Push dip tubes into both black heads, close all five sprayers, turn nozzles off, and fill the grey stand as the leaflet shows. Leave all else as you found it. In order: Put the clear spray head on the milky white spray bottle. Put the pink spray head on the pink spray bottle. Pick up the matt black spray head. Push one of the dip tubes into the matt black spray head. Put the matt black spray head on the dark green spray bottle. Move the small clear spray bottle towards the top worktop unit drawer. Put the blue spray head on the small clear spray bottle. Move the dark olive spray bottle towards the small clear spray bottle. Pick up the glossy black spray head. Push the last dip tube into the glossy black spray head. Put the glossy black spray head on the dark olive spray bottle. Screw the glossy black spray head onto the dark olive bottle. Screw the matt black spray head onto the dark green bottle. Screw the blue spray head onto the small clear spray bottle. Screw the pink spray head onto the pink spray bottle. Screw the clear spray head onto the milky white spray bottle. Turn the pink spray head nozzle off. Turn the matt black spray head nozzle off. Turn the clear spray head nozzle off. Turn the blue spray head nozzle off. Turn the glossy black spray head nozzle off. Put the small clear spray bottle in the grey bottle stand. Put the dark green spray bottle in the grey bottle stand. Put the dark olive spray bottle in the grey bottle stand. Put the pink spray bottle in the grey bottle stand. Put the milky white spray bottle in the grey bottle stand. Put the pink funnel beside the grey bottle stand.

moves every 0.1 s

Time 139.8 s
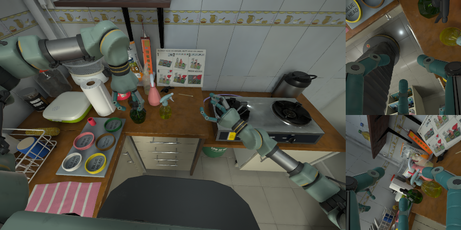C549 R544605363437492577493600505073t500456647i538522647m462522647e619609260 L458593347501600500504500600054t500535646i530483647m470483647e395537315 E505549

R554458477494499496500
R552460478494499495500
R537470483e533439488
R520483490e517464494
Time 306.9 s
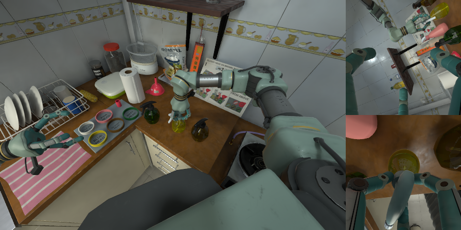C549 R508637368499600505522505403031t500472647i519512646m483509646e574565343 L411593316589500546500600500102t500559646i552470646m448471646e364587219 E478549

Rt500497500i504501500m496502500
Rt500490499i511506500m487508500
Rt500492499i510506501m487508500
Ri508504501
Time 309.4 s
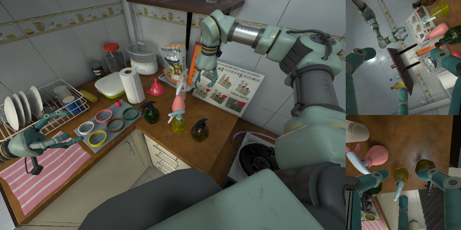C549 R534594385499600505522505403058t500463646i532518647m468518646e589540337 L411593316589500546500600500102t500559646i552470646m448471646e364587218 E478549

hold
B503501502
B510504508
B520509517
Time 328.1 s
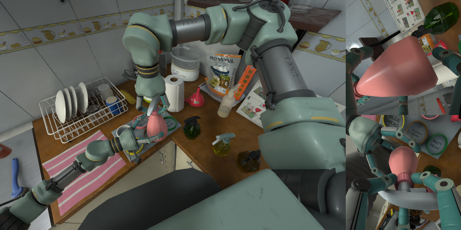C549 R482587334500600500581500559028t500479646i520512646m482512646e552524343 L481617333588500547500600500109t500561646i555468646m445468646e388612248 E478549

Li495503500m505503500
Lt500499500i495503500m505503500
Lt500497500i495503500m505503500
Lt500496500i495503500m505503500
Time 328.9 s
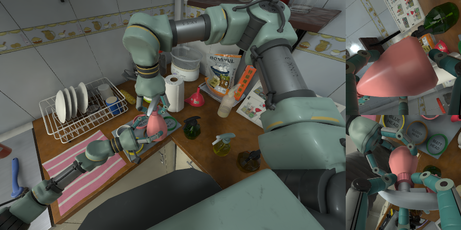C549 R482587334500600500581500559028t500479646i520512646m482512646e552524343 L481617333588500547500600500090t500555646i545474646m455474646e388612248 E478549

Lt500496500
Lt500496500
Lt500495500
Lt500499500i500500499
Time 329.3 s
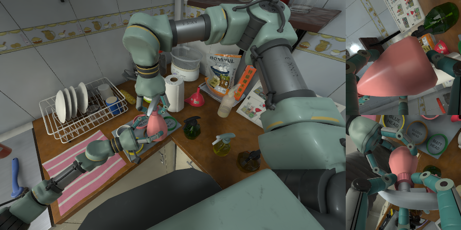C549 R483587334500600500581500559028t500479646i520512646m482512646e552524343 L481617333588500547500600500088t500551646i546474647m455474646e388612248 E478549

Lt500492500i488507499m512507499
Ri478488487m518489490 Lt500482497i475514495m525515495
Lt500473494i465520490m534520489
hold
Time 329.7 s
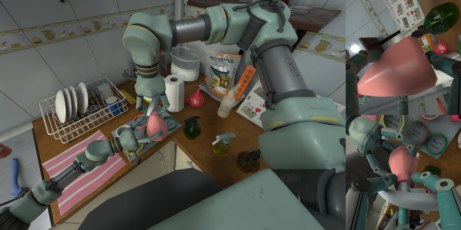C549 R482587334500600500581500559028t500479646i520512646m481512646e552524343 L481617333588500547500600500081t500549646i543476646m458476646e388612248 E478549

Lt500474494i468518490
Li469518491m531518490
R501498499
hold
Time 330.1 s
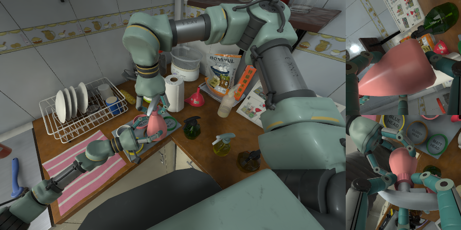C549 R482587334500600500581500559028t500479646i520512646m481512646e552524343 L481617333588500547500600500077t500548646i540476646m461477646e388612248 E478549

hold
Li472518491m527518490
hold
L500498498
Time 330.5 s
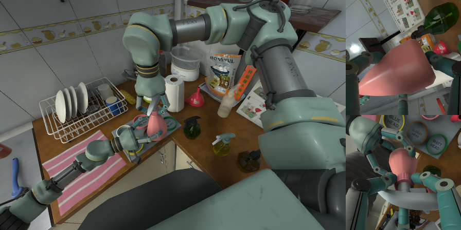C549 R483587334500600500581500559028t500479646i520512646m482512646e552524343 L481617333588501547500600500076t500548646i539476646m462477646e388612248 E478549

hold
Lt500474494i474519492m526518491
hold
hold
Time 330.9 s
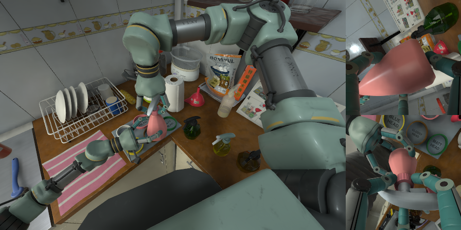C549 R483587334500600500581500559028t500479646i520512646m482512646e552524343 L481617333588501547499600500076t500548646i539477646m462478646e388612248 E478549

hold
hold
hold
R501498499500518500500t500522488i472484482m525487485 Li475520492m526518491
R501498499500536500500t500524488i470483481m527486484
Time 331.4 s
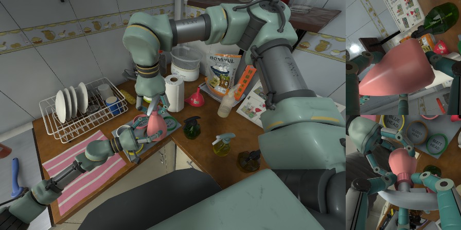C549 R483587334500600500583500556028t500479646i520512646m482512646e552524343 L481617333588501547500600500075t500548646i539477646m462479646e388612248 E478549

R500498499500550500500i470483480m527485484
R500498499500554500500
R500498498500555500500
R501499498500556500500
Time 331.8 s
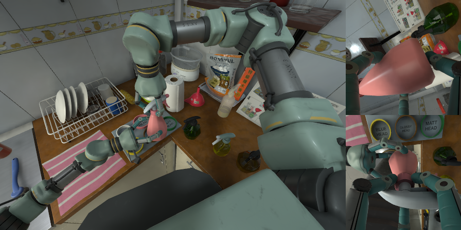C549 R482587334499600500600501500027t500480646i520512646m483513646e552527344 L481617333589500546500600500075t500548646i540477646m462479646e388612248 E478549

R501499498500556500500t500523487i469484480m525483483
R501498499500553499500 Li475520491
R501498499500538499500
hold
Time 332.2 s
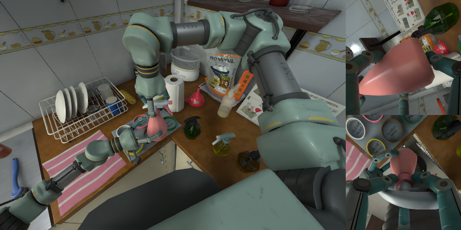C549 R483587334500600500585500448027t500480646i520512646m482512646e552529344 L481617333589500546500600500075t500548646i540478646m462480646e388612248 E478549

hold
hold
hold
Lt500480496i480515495m519513494
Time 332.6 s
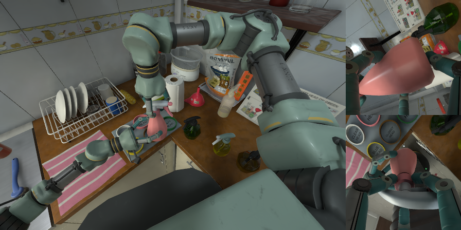C549 R483587334500600500579500439027t500480646i520512646m482513646e552529344 L481617333589500546500600500075t500548646i540478646m462480646e388612248 E478549

Lt500493499i493505499m507504499
Lt500501500i501500500m500499500
Lt500502500i502499500m499499500
Lt500503500i502499500m498499500
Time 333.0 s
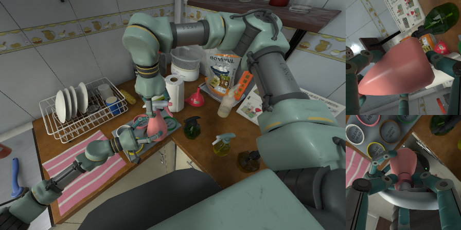C549 R483587334500600500579500439027t500480646i520513646m482512646e552529344 L481617333589500547500600500080t500550646i543477646m460478647e388612248 E478549

Lt500504500i502498500m497498500
Lt500504500i503497500m494496500
Lt500501500m495496500
Lt500499500i501498500m497497500
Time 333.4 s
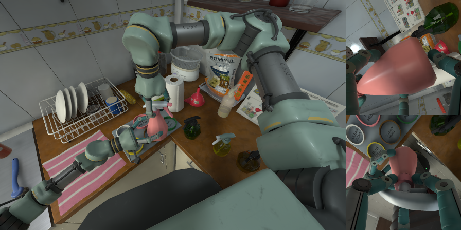C549 R483587334500600500579500439027t500480646i519513646m482512646e552529344 L481617333588500547500600500089t500554646i545475646m455475647e388612248 E478549

hold
hold
R500498498500481500500t500521489i472484482m524486486
R500498498500462500500t500519490i474485484m522487488
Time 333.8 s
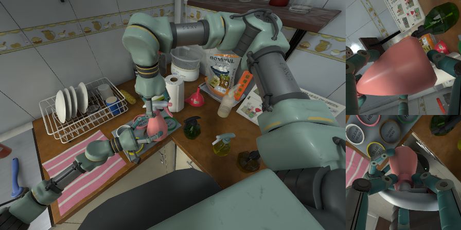C549 R483587334500600500582500442027t500480646i519513646m481512646e552529344 L481617333588500547500600500089t500553646i545474646m454474647e388612248 E478549

R500498499500447501500t500518491i475485485m521488489
R500498499500442501500i476485486
R501498499500440501500t500516492i479486487m519490490
R501498499501443500500 Lm501500500
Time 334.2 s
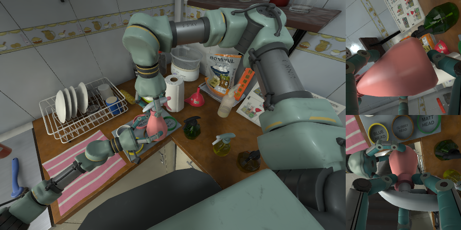C549 R482587334500600500600500502028t500480646i519514646m481512646e552526343 L481617333588500547500600500090t500553646i545474646m454474647e388612248 E478549

R501498498501459500500m520490489 Lm501500500
hold
hold
hold
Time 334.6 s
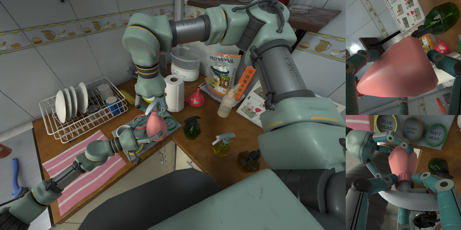C549 R483587334500600500593500537028t500480646i519513646m481512646e552524343 L481617333588500547500600500089t500553646i545474646m454474647e388612248 E478549

hold
Lt500495500i496502500m504502500
Li495503500
Lt500500501m501500500
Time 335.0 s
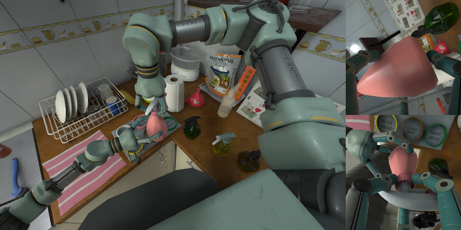C549 R483587334500600500593500537028t500480646i519513646m481512646e552524343 L481617333588500547500600500087t500551646i544474646m455474647e388612248 E478549

Lt500495500i494504500m506504500
Lt500484498i481511497m520512497
Lt500474495i470517492m531518492
Lt500472493i467519489m534520489
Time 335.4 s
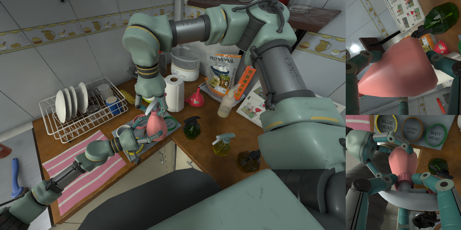C549 R483587334500600500593500537028t500480646i519513646m481512646e552524343 L481617333588500547500600500082t500549647i541476646m457476647e388612248 E478549

Lm533519489
L500498499t500473494i469518490
L500498499m531519490
Lm530519490
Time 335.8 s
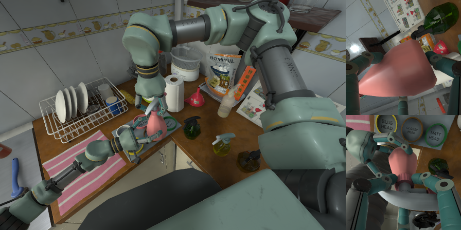C549 R483587334500600500593500537028t500480646i519513646m481512646e552524343 L481617333588500547500600500078t500548646i539477646m460476646e388612248 E478549

hold
hold
R501499499500517500500t500521489i472482481m526486484 Li473519491m527519491
R501499499500535500500t500522488i471481480m528485483
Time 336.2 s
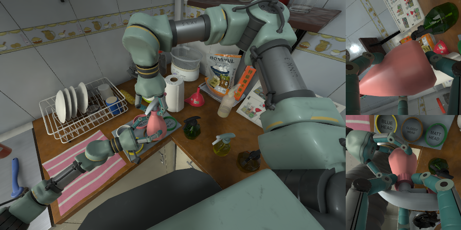C549 R483587334500600500593500537028t500480646i519513646m482512646e552525343 L481617333588501547499600500076t500548646i538477646m461476646e388612248 E478549

R501499499500550500500t500523488i470482479
R501498499500554500500i470483480m526484483
R501498499500554500500
R501499499500552500500 Lt500473494i474520491m526520491
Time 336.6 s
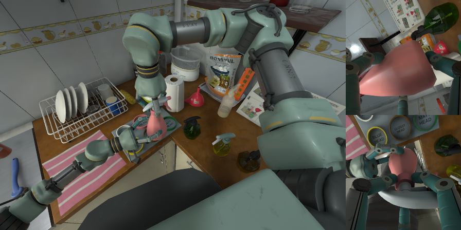C549 R483587334500600500597500476027t500480646i521511646m483513646e552527344 L481617333589501546499600500075t500548646i538477646m462477646e388612248 E478549

R500499499500551500500i469484480
R500499499500550500500i467486480m523481484
R500499498500550500500
R501499499500548500500t500522488i466489479m521477483
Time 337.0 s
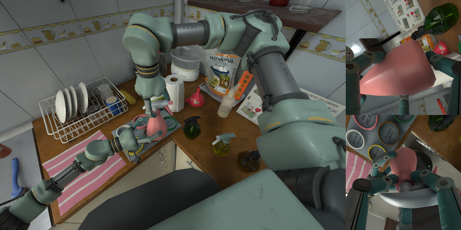C549 R482587334500600499568500427028t500481645i523509646m485517646e552530344 L481617333589500546499600500073t500548646i538481646m461481647e388612248 E478549

R501499499501535500500
R501499499501520500500t500520489i465491480m520474483 Li473514491m526515490
hold
Ri465492480m520472483
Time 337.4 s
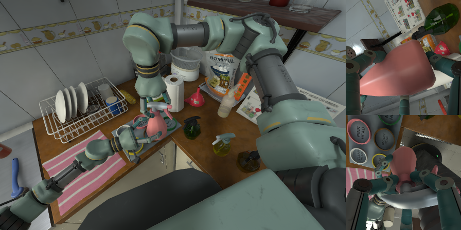C549 R483587334500600499545499411028t500482645i522509646m485518646e552531345 L481617333589500545500600501073t500547646i539482645m461481647e388612249 E478549

Ri464493480m520471483
Li474513493m527514490
R500499499502510500500i464494480m519470482
R500499499502523500500
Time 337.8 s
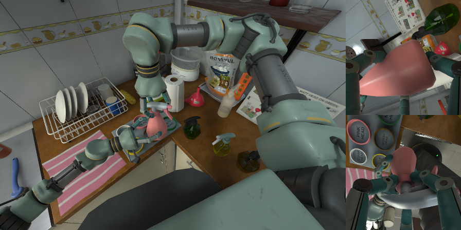C549 R483587334500600499543499410027t500482645i521509646m484518646e552531345 L481617333589500545500600501073t500547646i539482645m461481647e389612249 E478549

R500499499501535500500t501519490i463495480m519468482
R501499500501542500500
R501499500502537500500t501518490i463496479m519467481 Li473511493
R501500500502525500500
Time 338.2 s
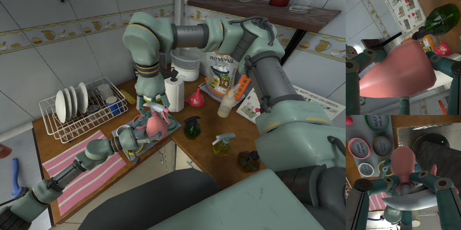C549 R483587334500600498511498401027t500484644i519508645m482520647e552534345 L481617333590500544500600501073t500547646i539483644m460481647e389613249 E478549

Rt501517491i464499480m520463480
Rt501516491i465500480m520462479 Li473508496m529515489
hold
Rt501516491i465501480m520460478
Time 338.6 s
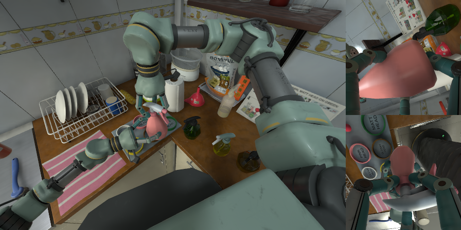C549 R482587334499600497499497400027t500484644i518508645m482521647e552534345 L481617333590499543500600501073t500547646i539483643m460481647e389613249 E478549

R501500500503506499500
R501500500503514499500t501517491i466501481
R501500500503522499500
R500500500503521500500t501517491i467501482m520460477 Li473507496m530513489
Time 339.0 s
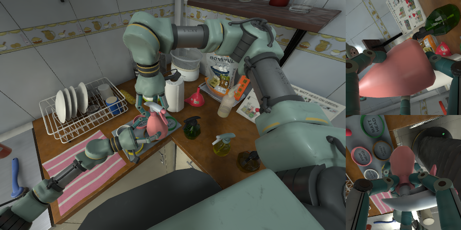C549 R483587334500600498490498401027t500484644i518509645m481520647e552534345 L481617333590499543501600501072t500546646i538483643m459483647e389613248 E478549

hold
Li472509494m531512488
Rt501519490i469501483
hold
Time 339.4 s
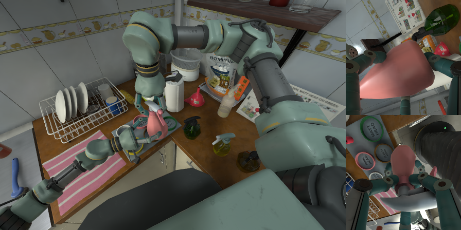C549 R482586334499600499480499402027t500483645i517509645m480518647e552535346 L481617333590500544500600500071t500545646i537482644m459483647e389613249 E478549

Li473508494m532511488
R501501498501502499500t501517491i471502485m521464478
R501501498501495499500t501516492i473502487m520465480
R501501499501487499500t501515493i474502488m519467482
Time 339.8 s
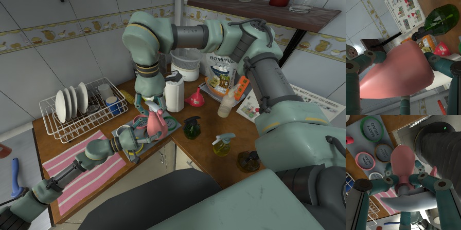C549 R482586334499600499482499402027t500483645i517510645m480518647e552535345 L481617333590500545500600500071t500545646i537482645m460482647e389612249 E478549

R501501499501487500500t501514494i476502489m518468483
Ri477502490m518470484 Lm532510488
Rt500514493i479501490
Ri480501491m519472484
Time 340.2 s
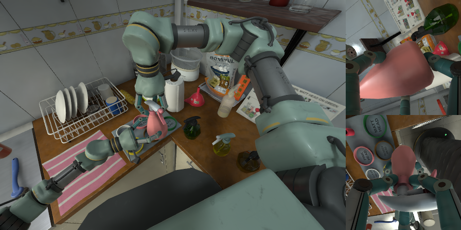C549 R482586334499600500494500400027t500481646i515510645m478515647e552534345 L481617333589500545500600500071t500544646i537481645m459482647e388612248 E478549

Rt500514493
Ri481502492m518473485 Lt500478494m533510488
Lt500487498i484505498m519507496
Lt500499500i498501500m502501500
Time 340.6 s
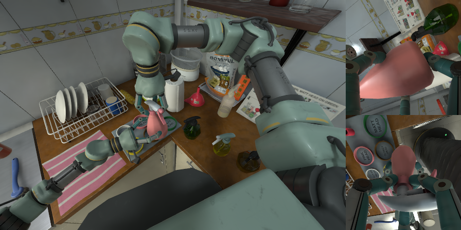C549 R482586334499600500494500400027t500481646i516510645m478515647e552534345 L481617333589500546500600500072t500545646i538481645m459482647e388612248 E478549

Lt500501500i501499500m499499500
Rt500514494i482502493 Lt500502500i502498500m499498500
Ri486498494m521477485 Lt500501500i502498500m499498500
Ri491495495m524481485 Lt500503500i504495501m497495500
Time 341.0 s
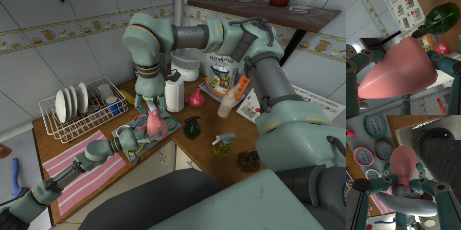C549 R483587334499600500493500400028t500480646i508515643m471508647e552534345 L481616333589500546500600500082t500551646i542480645m455480647e388612248 E478549

Rt499514493i494494496m527484485 Lt500508500i509492501m493491499
Rt499514494i496493497m528485486 Lt500509500i509491501m494491499
Rt499514493m528486485 Lt500505500i505495501m497495500
Rt499515493i496493497 Lt500499500i500499500m500498500
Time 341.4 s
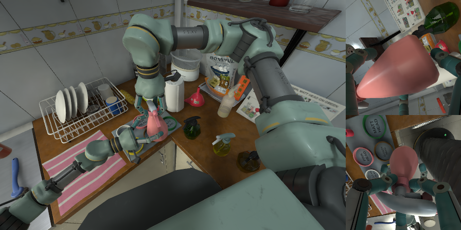C549 R483587334500600500493500400028t500480646i510514644m473510647e552534345 L481616333588500547500600500101t500559647i551471647m449472647e388612248 E478549

Rt498515493m527485485 Lt500498500m501500500
Rt498515493
Rt498515493m526484486
Rt498515493
